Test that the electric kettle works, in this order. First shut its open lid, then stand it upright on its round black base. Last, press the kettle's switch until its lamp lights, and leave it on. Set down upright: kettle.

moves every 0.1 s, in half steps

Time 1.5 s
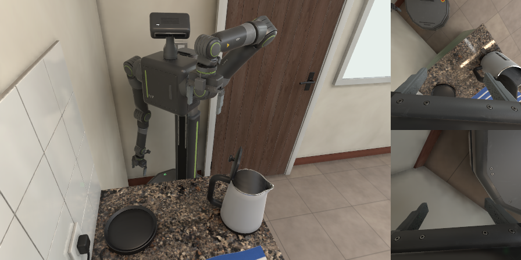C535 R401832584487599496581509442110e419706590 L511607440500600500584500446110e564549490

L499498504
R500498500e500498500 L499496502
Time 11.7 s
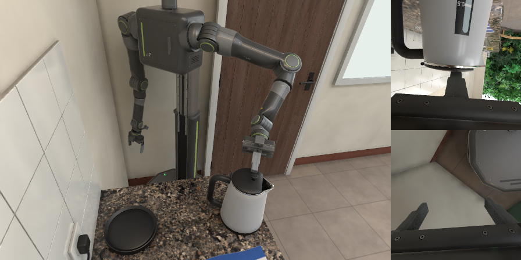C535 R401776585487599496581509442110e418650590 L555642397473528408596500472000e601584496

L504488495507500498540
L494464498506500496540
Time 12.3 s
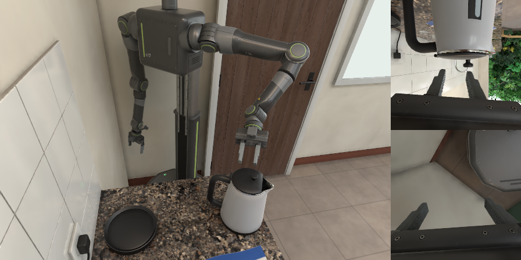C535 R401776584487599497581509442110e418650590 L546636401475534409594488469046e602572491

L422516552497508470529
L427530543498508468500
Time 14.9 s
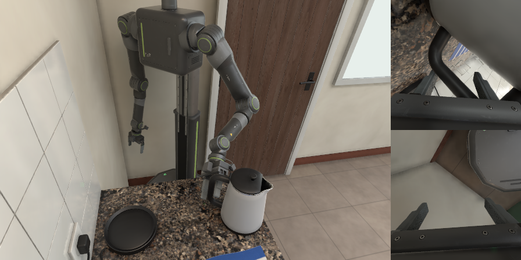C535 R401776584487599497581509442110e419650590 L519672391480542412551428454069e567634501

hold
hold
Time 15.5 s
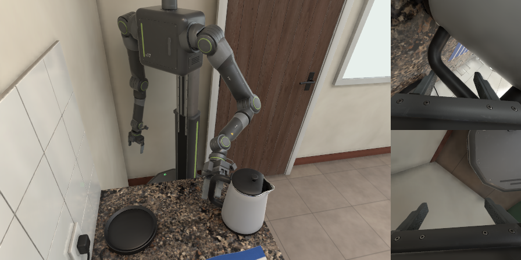C535 R401776584487599497581509442110e419650590 L519670391481543412552428453070e568633501

L477444507495508490500
L455452509495512490500
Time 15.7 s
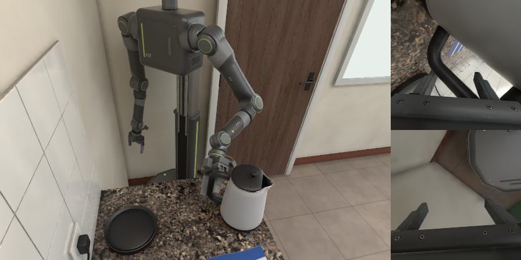C535 R402776584487599497581509442110e419650590 L517665391478543412550428452070e570632500

L434464510497516491500
L416476513497522491500
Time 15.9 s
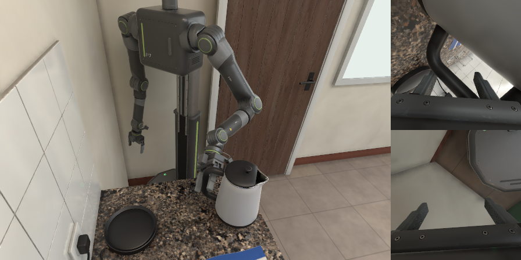C535 R402776584487599497581509442110e419650590 L512662392475543413549428450070e568633499

L408482512495526490500
L403486513494526492500
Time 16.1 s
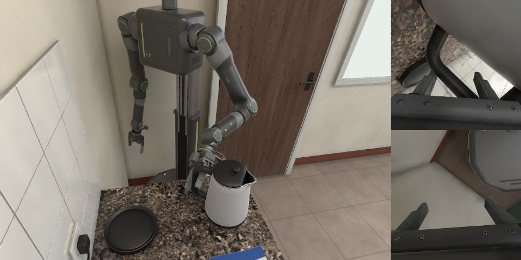C535 R401776584487599497581509442110e418650590 L500661393465543416543428445070e562637498

L403486515494528492500
L403486515494528492500
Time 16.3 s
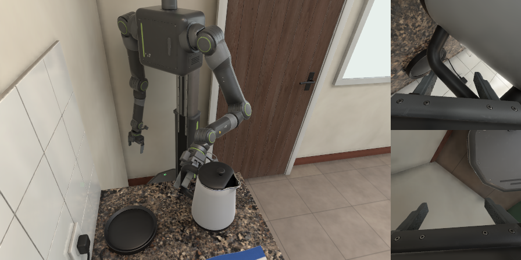C535 R401776584487599497581509442110e419650590 L489660394457542420537428442070e556640497

L403486515494528492500
L403488513494528492500
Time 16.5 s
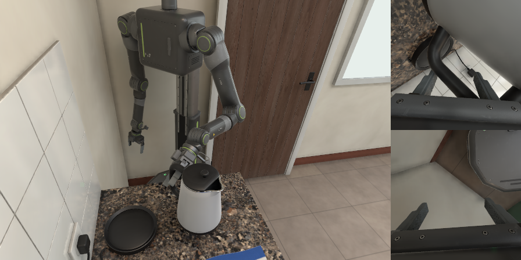C535 R401776584487599497581509442110e419650590 L478660395449542425531428438070e549643495

L404490511494530492500
L408492510492528491500
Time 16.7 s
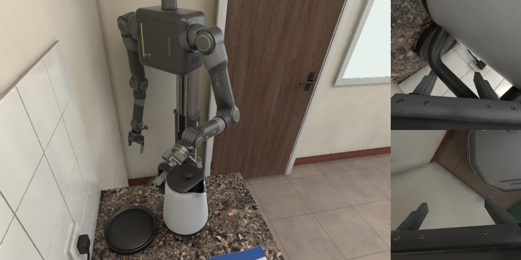C535 R401776584487599497581509442110e419650590 L468660396441543431524428435070e542645493

L413494509492526493500
L419494509492524493500
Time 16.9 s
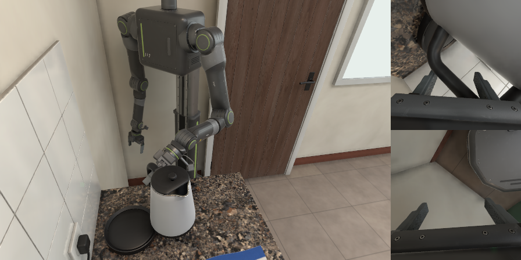C535 R401776584487599497581509442110e419650590 L458660397435543437517428433070e535646491

L428492508492524493500
L435494506491522495500
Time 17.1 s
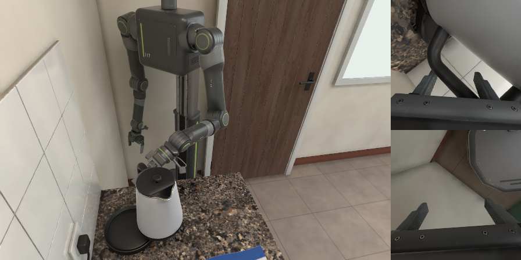C535 R401776584487599497581509442110e419650590 L449661397429543444511428431070e530647488

L441494506491518495500
L449496507491516495500
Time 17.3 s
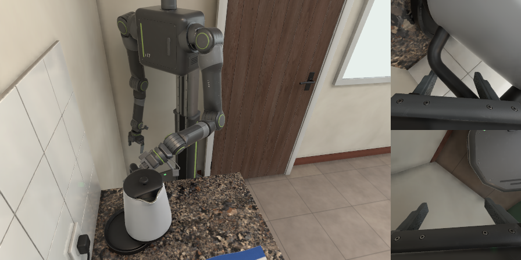C535 R401776584487599497581509442110e419650590 L443661397426543449507428431070e525647486

L454494506489514494500
L463494505489512494500
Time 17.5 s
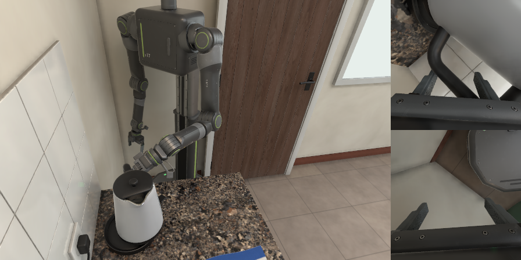C535 R401776584487599497581509442110e419650590 L437662398423543453503428431070e521646484

L469492505491512495500
L475494505491508495500
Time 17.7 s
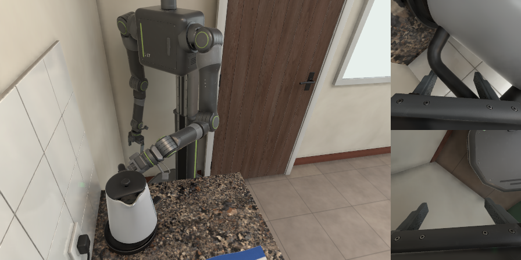C535 R401776584487599497581509442110e419650590 L433662398421543457499428430070e519646482

L482494505490506497500
L492492504
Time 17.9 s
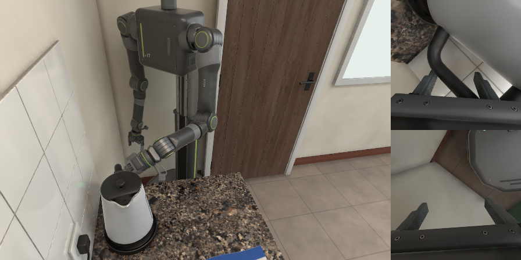C535 R401776584487599497581509442110e419650590 L431662398420543458498428430070e517646481

hold
hold
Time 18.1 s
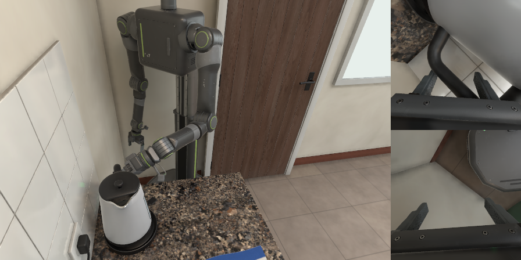C535 R401776584487599497581509442110e419650590 L431662398419542459498428430070e517645481

L509498505
L512506508
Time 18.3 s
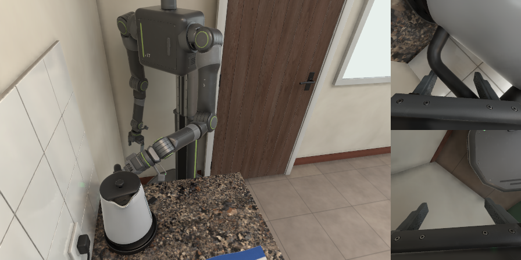C535 R401776584487599497581509442110e419650590 L431663398419542459498428430070e517646481

L510512508
L506510506
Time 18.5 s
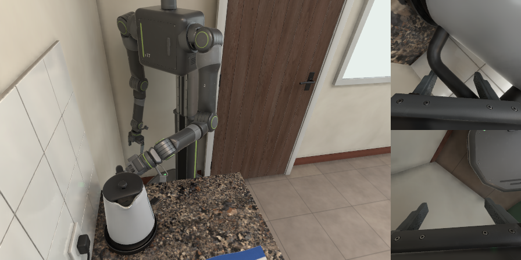C535 R401776584487599497581509442110e419650590 L432665399419542459498428431070e518646482

L503508505
L501506503
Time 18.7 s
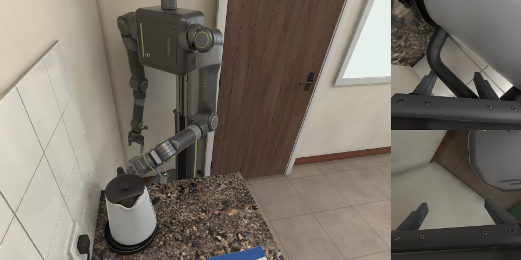C535 R401776584487599497581509442110e419650590 L432667399419542459498428431070e517646483

L503502503
hold
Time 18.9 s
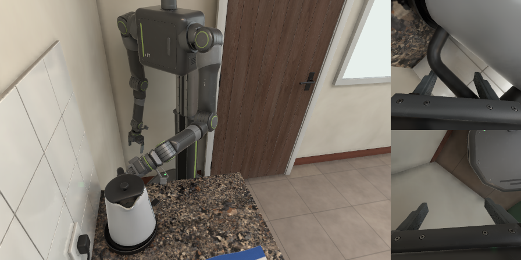C535 R401776584487599497581509442110e419650590 L432667399419542458498427432070e517646483

hold
hold
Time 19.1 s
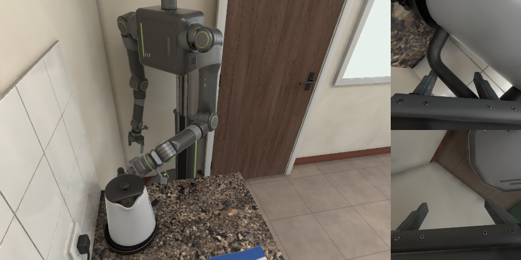C535 R401776584487599496581509442110e419650590 L432667399419541458498427432070e517646483

L500498506493506496500
L501496509495508496505
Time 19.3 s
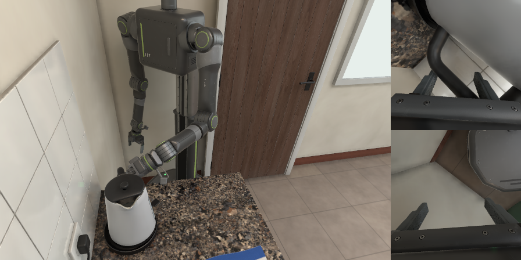C535 R401776584487599497581509442110e419650590 L432667399419541458498427432070e518646483

L503496509501504498500
L502498507506500502500
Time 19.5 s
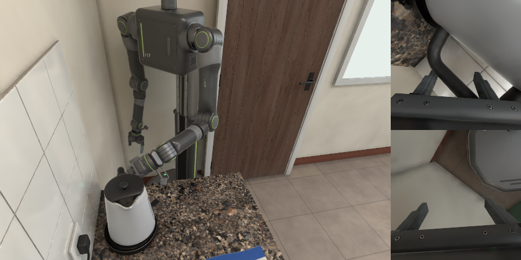C535 R401776584487599497581509442110e419650590 L432667400418541461496428431069e518646482

L503498505513494504500
L501500504519490506500
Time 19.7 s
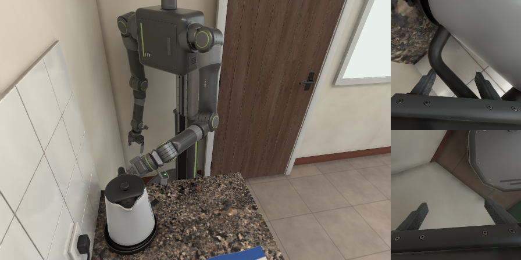C535 R401776584487599496581509442110e419650590 L433667400418541461499431427075e518646482

L501502503522488509500
L505500504522488509500
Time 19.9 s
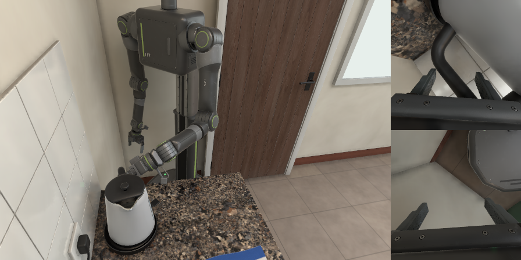C535 R401776584487599496581509442110e419650590 L432667400418542461504436423075e518646482

L527488513515492507500
L549476524508496502500
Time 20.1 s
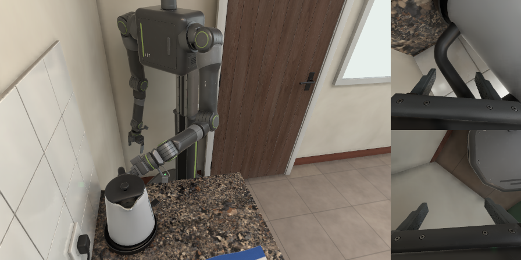C535 R401776584487599497581509442110e419650590 L435666401418542461510443418075e521646483

L560470530
L563470527500498500460
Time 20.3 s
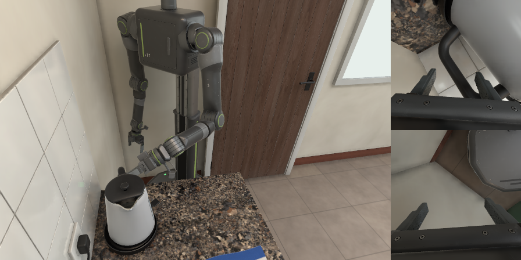C535 R401776584487599496581509442110e419650590 L441663404418542461510444418075e527646486

L564492510497492495460
L563516489497484491460
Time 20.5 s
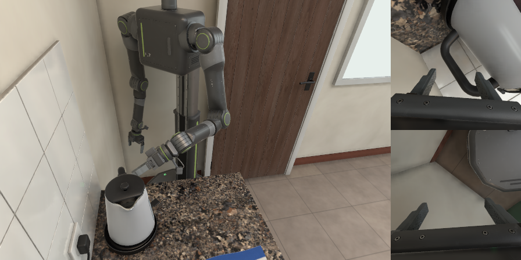C535 R401776584487599496581509442110e419650590 L449661406420544458512443418075e534646488

L562534472494476485500
L562544464494470481460
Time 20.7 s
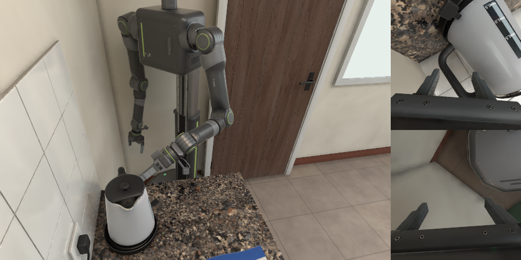C535 R401776584487599496581509442110e419650590 L455665402426547451516441421055e537646489

L557544466494472481460
L549538472495476484460
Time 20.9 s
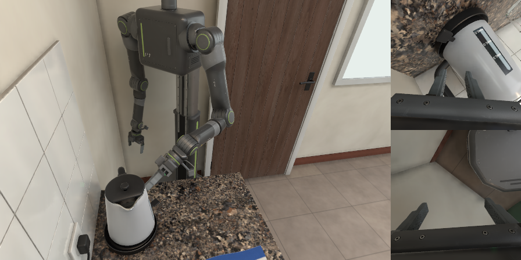C535 R401776584487599497581509442110e419650590 L462670398436550442520438424029e538646491

L538528479495482488500
L525518487496488492500
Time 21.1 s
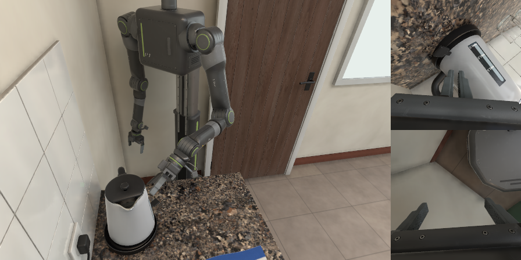C535 R401776584487599496581509442110e419650590 L466674395442552437522436426001e538646491

L513508494499492496500
hold
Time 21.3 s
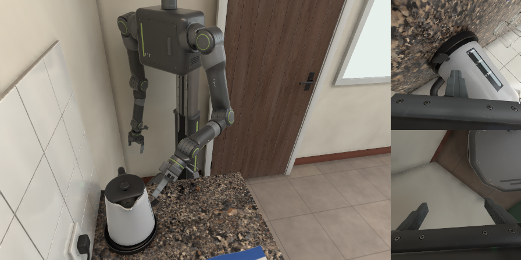C535 R401776584487599496581509442110e419650590 L468675394445553435523435427000e537646492

hold
hold
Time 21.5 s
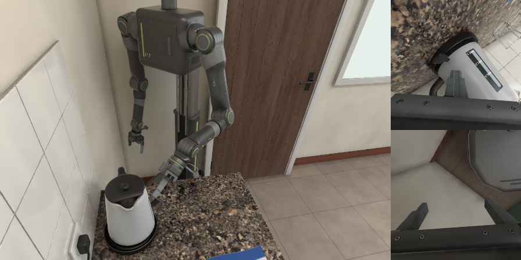C535 R401776584487599496581509442110e419650590 L468675394446553435523435427000e537646492

L498512508500496500500
L494526511500492500500
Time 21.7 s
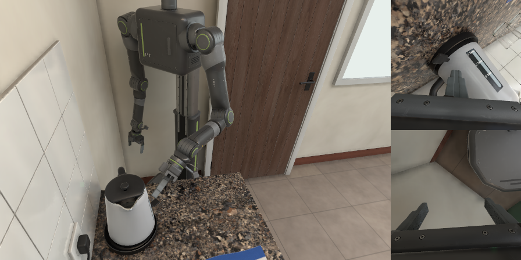C535 R401776584487599497581509442110e419650590 L468676395446553435524435428000e536646492

L497530510
L498528506498498499500
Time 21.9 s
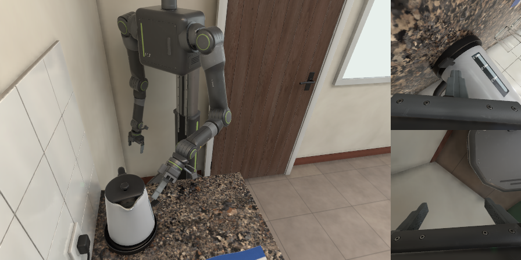C535 R401776584487599496581509442110e419650590 L467680396448553433526435428000e534647494

L499528504
L501524503
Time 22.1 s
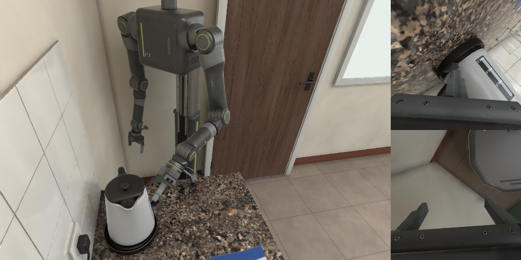C535 R401776584487599496581509442110e419650590 L467683396448553433526435429000e533648495

L502512501
L502506501
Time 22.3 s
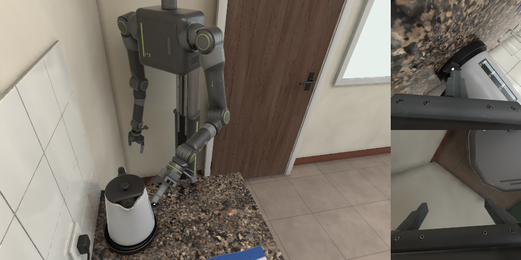C535 R401776584487599496581509442110e419650590 L467685396448553433526435429000e533648495

hold
hold
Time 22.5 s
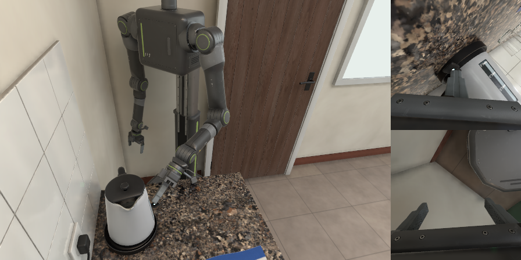C535 R401776584487599497581509442110e419650590 L467685396448553433526435429000e533648495

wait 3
L502498501
hold
hold
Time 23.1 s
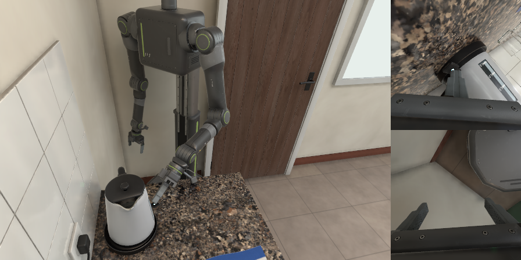C535 R401776584487599497581509442110e419650590 L467685396448553433526435429000e533648495

hold
L499482502
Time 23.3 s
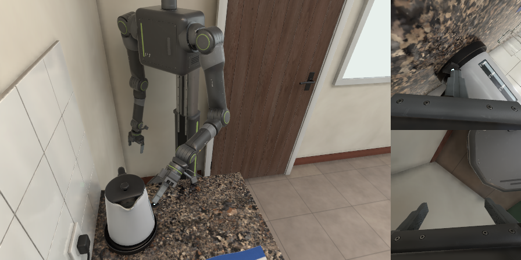C535 R401776584487599496581509442110e419650590 L467685396448553433526435429000e533648495

L503462505500500500540
L513450519500498500540
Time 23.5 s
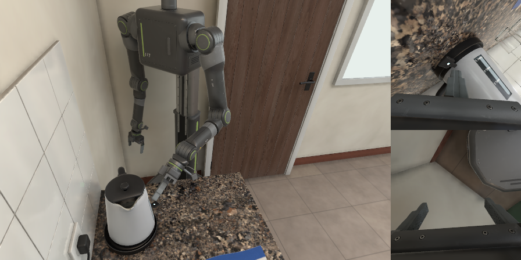C535 R401776584487599497581509442110e419650590 L468680396448553433526435429000e534647495

L524448535500500500540
L536456550500500500540
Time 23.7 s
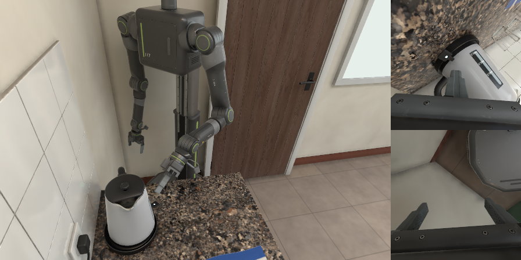C535 R401776584487599496581509442110e419650590 L471674401449553433526435429003e538647498

L543466556500500500540
L535476547499500502540
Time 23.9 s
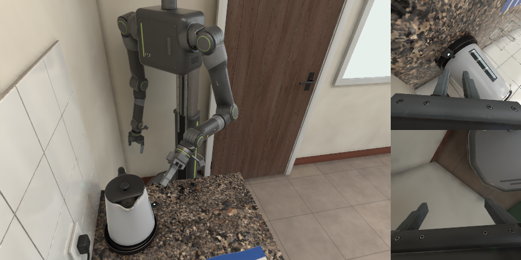C535 R401776584487599496581509442110e419650590 L476671407449553433526435429032e544646503

L523486533499500502540
L510494516500500500540
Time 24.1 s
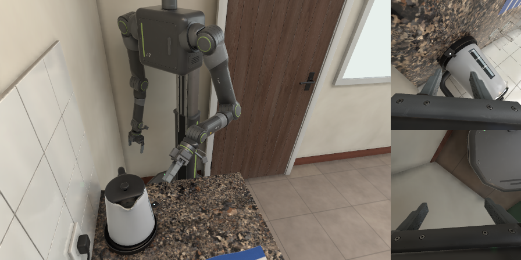C535 R401776584487599496581509442110e419650590 L478670410448553433527435429061e547645506

L503498505500500500540
L500498500500500500540
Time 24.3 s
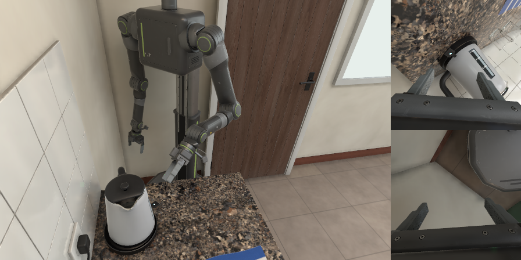C535 R401776584487599497581509442110e419650590 L478670410449553433527435429082e548645506

L499498502500500500527
hold
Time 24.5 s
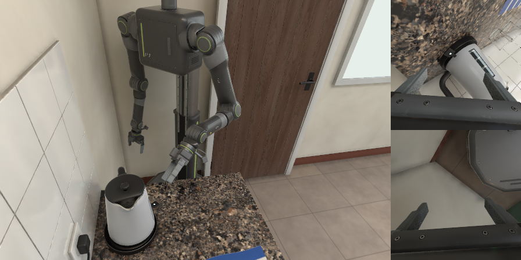C535 R401776584487599497581509442110e419650590 L477670409449553433527435429109e548645506

hold
hold
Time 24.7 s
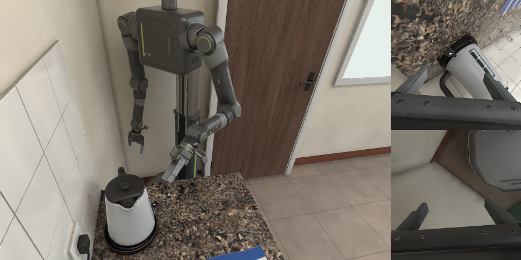C535 R401776584487599496581509442110e419650590 L477670410449553433527435429109e548645506

hold
hold
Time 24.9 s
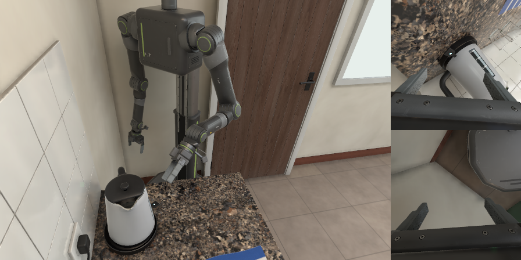C535 R401776584487599496581509442110e419650590 L477670410449553433527435429109e548645506

hold
hold
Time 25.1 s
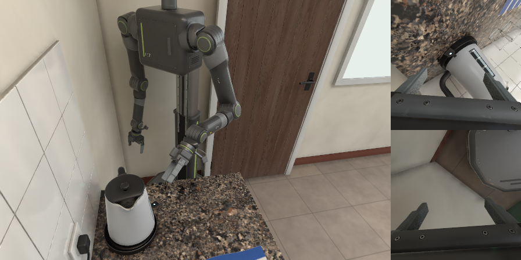C535 R401776584487599497581509442110e419650590 L477670409449553433527435429109e548645506

hold
hold
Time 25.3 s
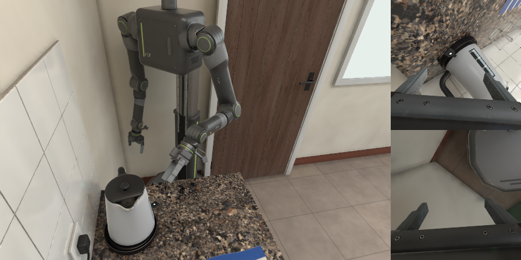C535 R401776584487599496581509442110e419650590 L477670409449553433527435429109e548645506

done
